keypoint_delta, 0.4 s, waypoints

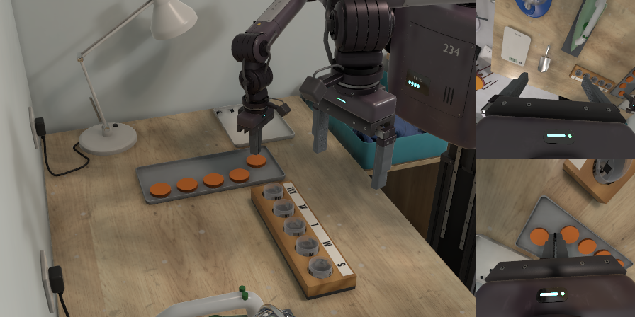R 35 891 1454, 0 100 0, -54 0 -84, 4. L 154 505 788, 0 100 0, -59 0 81, 110. Base. Camera 1774, -1 53 84, 100 1 0

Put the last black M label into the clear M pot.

R527500356497500495502499503 L500500500500500500500500500
